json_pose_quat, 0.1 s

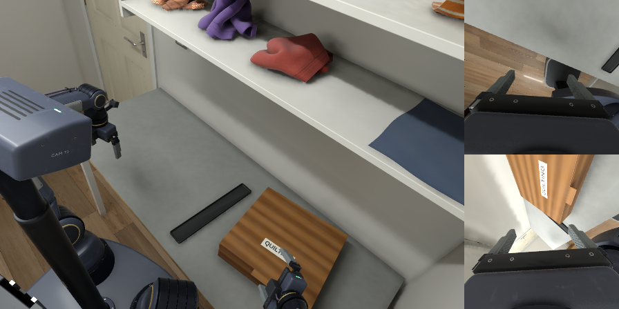R 258 -394 1050, 68 49 -55, -67 9 -74, 110. L 362 318 1042, 0 0 -100, 0 -100 0, 110. Base. Camera -142 -393 1835, 65 28 -70, 48 -87 10
{"right": {"position": [0.258, -0.394, 1.050], "rotation": [0.464, -0.665, 0.576, -0.107], "gripper": 0.110}, "left": {"position": [0.362, 0.318, 1.042], "rotation": [0.001, -1.000, 0.001, 0.000], "gripper": 0.110}, "base": [0.000, 0.000, 0.000]}

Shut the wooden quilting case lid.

{"done": true}
